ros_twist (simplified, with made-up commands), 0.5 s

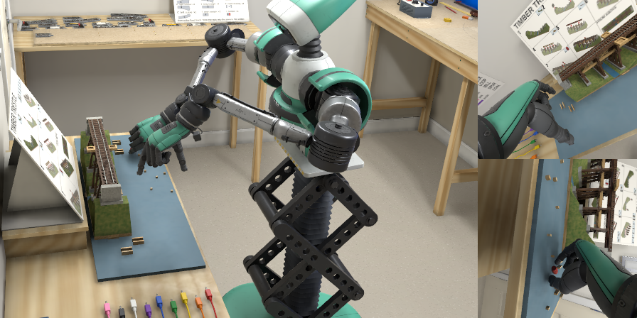R 499 -251 22, 51 -48 -71, 69 72 1, 14, tips 14 26 124, 15 68 125, 6 44 74, -10 40 66, -21 39 59. L 504 232 203, 0 0 -100, -100 0 0, 67, tips 16 9 124, 15 -103 124, 6 -43 74, -10 -40 66, -22 -39 60. Base. Camera 777 1657 981, -28 -84 -46, -96 29 6

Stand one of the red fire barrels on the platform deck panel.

right_twist: {linear: {x: 0.000, y: 0.000, z: 0.000}, angular: {x: 0.00, y: 0.00, z: 0.00}}
right_gripper: {position: 0.003}
right_thumb: {thumb_x: 0.001, thumb_y: 0.011, thumb_z: 0.000}
right_index: {index_x: 0.001, index_y: -0.023, index_z: -0.001}
right_middle: {middle_x: 0.000, middle_y: 0.000, middle_z: 0.000}
right_ring: {ring_x: 0.000, ring_y: 0.000, ring_z: 0.000}
right_little: {little_x: 0.000, little_y: 0.000, little_z: 0.000}
left_twist: {linear: {x: 0.000, y: 0.000, z: 0.000}, angular: {x: 0.00, y: 0.00, z: 0.00}}
left_gripper: {position: 0.067}
left_thumb: {thumb_x: 0.000, thumb_y: 0.000, thumb_z: 0.000}
left_index: {index_x: 0.000, index_y: 0.000, index_z: 0.000}
left_middle: {middle_x: 0.000, middle_y: 0.000, middle_z: 0.000}
left_ring: {ring_x: 0.000, ring_y: 0.000, ring_z: 0.000}
left_little: {little_x: 0.000, little_y: 0.000, little_z: 0.000}
cmd_vel: {linear: {x: 0.000, y: 0.000}, angular: {z: 0.000}}
